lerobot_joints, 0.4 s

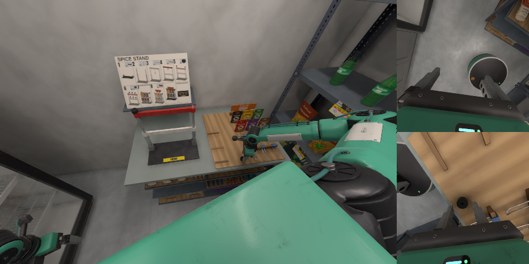R joints 43 78 -85 105 67 -54 -21, 395 -488 917, 0 0 -100, 82 -58 0, 47. L joints 62 86 -103 123 63 -59 46, 343 438 988, 0 0 -100, 0 -100 0, 110. Torso joints 865. Base. Head -26 49. Camera 124 -34 1653, 59 -29 -75, -43 -90 0
{"right_j1.pos": 42.6, "right_j2.pos": 78.3, "right_j3.pos": -84.6, "right_j4.pos": 105.1, "right_j5.pos": 67.2, "right_j6.pos": -53.6, "right_j7.pos": -21.0, "right_grip.pos": 42, "left_j1.pos": 62.4, "left_j2.pos": 85.7, "left_j3.pos": -103.0, "left_j4.pos": 123.4, "left_j5.pos": 63.0, "left_j6.pos": -58.5, "left_j7.pos": 45.8, "left_grip.pos": 100, "t1.pos": 864.8, "forward.pos": 0.0, "left.pos": 0.0, "turn_left.pos": 0.0, "pan.pos": -25.6, "tilt.pos": 48.7}

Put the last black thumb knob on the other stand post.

{"right_j1.pos": 40.5, "right_j2.pos": 75.4, "right_j3.pos": -85.4, "right_j4.pos": 101.7, "right_j5.pos": 64.6, "right_j6.pos": -51.2, "right_j7.pos": -19.8, "right_grip.pos": 42, "left_j1.pos": 62.4, "left_j2.pos": 85.8, "left_j3.pos": -103.0, "left_j4.pos": 123.4, "left_j5.pos": 63.0, "left_j6.pos": -58.5, "left_j7.pos": 45.8, "left_grip.pos": 100, "t1.pos": 864.9, "forward.pos": 0.0, "left.pos": 0.0, "turn_left.pos": 0.0, "pan.pos": -25.5, "tilt.pos": 48.8}
